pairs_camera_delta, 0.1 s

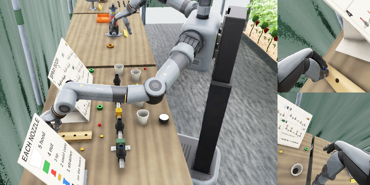R -105 -363 1556, -2 82 57, -94 -21 27, 96, tips 17 -13 122, 29 106 123, 6 107 125, -18 107 121. L -376 166 1165, -2 82 57, 95 20 -26, 7, tips 17 -35 124, 25 -59 125, 6 -58 125, -13 -42 58. Base. Camera 1716, 2 -82 -57

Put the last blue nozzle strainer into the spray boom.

R: position x=+1 y=+0 z=-1 rotation rx=+0.0 ry=-0.1 rz=+0.1 thumb thumb_x=+0 thumb_y=+0 thumb_z=+0 | L: position x=+37 y=-21 z=-10 rotation rx=+0.3 ry=+0.3 rz=+0.1 grip=-7 thumb thumb_x=+1 thumb_y=-7 thumb_z=-2 index index_x=+0 index_y=+4 index_z=-1 middle middle_x=+0 middle_y=+3 middle_z=-1 ring ring_x=+0 ring_y=+0 ring_z=+0 | base forward=+0 left=+0 turn_left=+0.0
